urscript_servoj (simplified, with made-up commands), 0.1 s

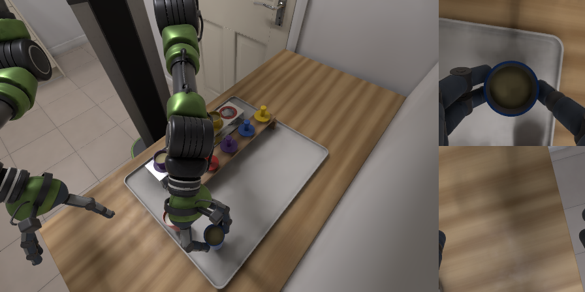R joints 9 20 81 41 -97 67, 650 -230 955, 35 2 -94, 21 -98 6, 126, tips 0 -75 146, 12 74 147, -12 74 147. L joints -16 36 50 22 -42 111, 774 44 930, 41 20 -89, 44 -90 0, 37, tips 0 27 145, 12 -26 147, -12 -27 147. Torso joints 735. Camera 896 26 1424, -56 21 -80, 40 91 -4
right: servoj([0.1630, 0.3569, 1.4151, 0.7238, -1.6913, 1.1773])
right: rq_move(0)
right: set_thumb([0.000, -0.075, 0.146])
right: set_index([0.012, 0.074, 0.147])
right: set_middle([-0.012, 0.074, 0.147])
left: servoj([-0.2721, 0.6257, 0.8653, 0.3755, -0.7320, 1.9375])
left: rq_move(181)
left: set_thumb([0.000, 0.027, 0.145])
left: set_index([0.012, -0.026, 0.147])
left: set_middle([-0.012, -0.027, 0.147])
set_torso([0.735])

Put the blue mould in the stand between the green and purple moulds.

left: servoj([-0.2730, 0.6225, 0.8880, 0.3670, -0.7495, 1.9491])
left: rq_move(212)
left: set_thumb([0.000, 0.017, 0.142])
left: set_index([0.012, -0.020, 0.145])
left: set_middle([-0.012, -0.020, 0.145])
